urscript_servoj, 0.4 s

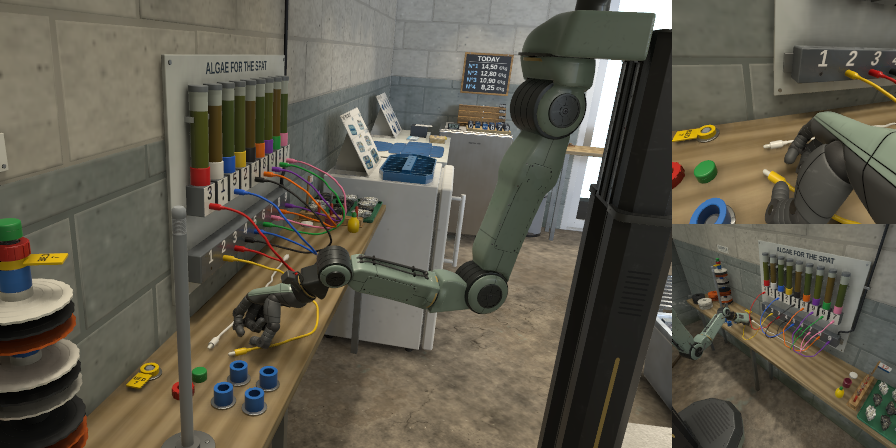R joints -25 7 99 -20 -64 72, 645 221 781, 29 43 -86, 83 -56 0, 16, tips 23 31 129, 23 81 131, 8 52 89, -13 49 80. Torso joints 593. Camera 252 1183 1400, 20 -93 -31, -97 -23 5
servoj([-0.4309, 0.1260, 1.7297, -0.3428, -1.1113, 1.2492])
rq_move(220)
set_thumb([0.023, 0.031, 0.129])
set_index([0.023, 0.081, 0.131])
set_middle([0.008, 0.052, 0.089])
set_ring([-0.013, 0.049, 0.080])
set_torso([0.593])

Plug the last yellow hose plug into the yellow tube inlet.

servoj([-0.4846, 0.1545, 1.6010, -0.5022, -1.1017, 1.4993])
rq_move(239)
set_thumb([0.022, 0.036, 0.129])
set_index([0.024, 0.072, 0.131])
